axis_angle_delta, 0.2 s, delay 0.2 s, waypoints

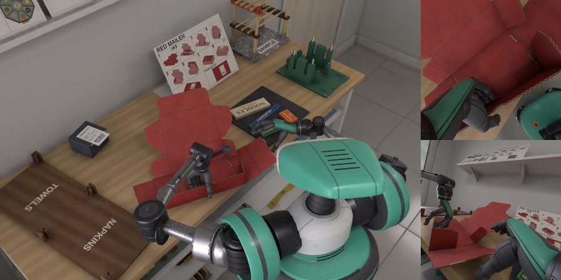R 567 -170 90, 9 73 -68, 61 50 62, 96, tips 15 -10 124, 21 103 125, 4 104 125, -12 104 122, -28 102 104. L 468 126 26, -53 0 -85, -85 1 53, 33, tips 15 -20 124, 21 -68 125, 4 -68 124, -12 -65 121, -28 -67 110. Base. Camera -444 531 1330, 64 -29 -71, -42 -91 0

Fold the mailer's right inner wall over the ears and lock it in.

right position: 3.5 -0.6 -0.4; rotation: 0.43 0.63 -0.65 18.2; thumb: 0.0 0.0 0.0; index: 0.0 0.0 0.0; middle: 0.0 0.0 0.0; ring: 0.0 0.0 0.0; little: 0.0 0.1 0.0
left position: -0.2 0.1 -0.5; rotation: -0.02 1.00 0.10 0.9; gripper: 3.3; thumb: 0.0 -0.2 0.0; index: 0.0 -0.2 0.0; middle: 0.0 -0.3 0.0; ring: 0.0 0.0 0.0; little: 0.0 0.0 0.0
base: 0.0 0.0 0.0
